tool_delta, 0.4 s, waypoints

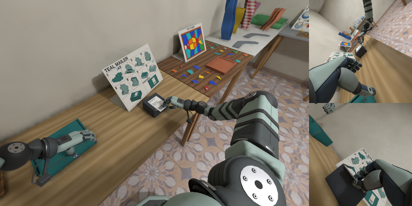R 65 571 495, -66 70 26, -65 -71 26, 4, tips 12 28 105, 18 45 106, 4 46 106, -11 44 102. L -270 485 206, 12 98 13, -63 18 -76, 65, tips 13 0 105, 18 -78 105, 3 -78 105, -10 -79 102. Base. Head -31 48. Camera 655, 0 74 67, 100 0 0

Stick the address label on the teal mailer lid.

R500502500500500500496t504530485i498479489m500491494r502491497 L500500500500500500500t500501500i500500500m500499500r500500500 B500500500
